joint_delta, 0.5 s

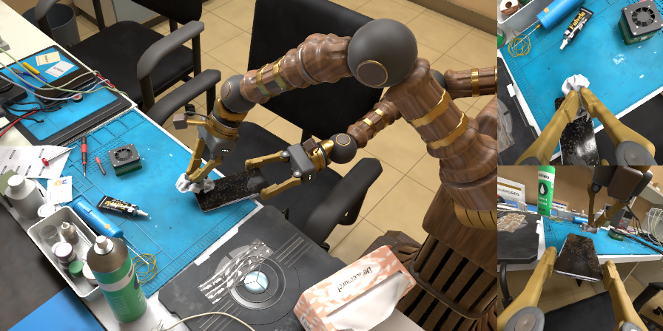R joints 66 -16 86 67 155 -20 -86, 443 362 17, 40 91 -9, 91 -41 0, 76. L joints 142 17 -8 92 126 40 93, 523 478 65, 18 47 -87, 94 -34 0, 2. Torso joints 189. Camera 26 848 783, 45 -49 -75, -72 -69 2

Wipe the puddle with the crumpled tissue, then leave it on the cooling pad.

R500500500501501499500498 L500500500500500500500504
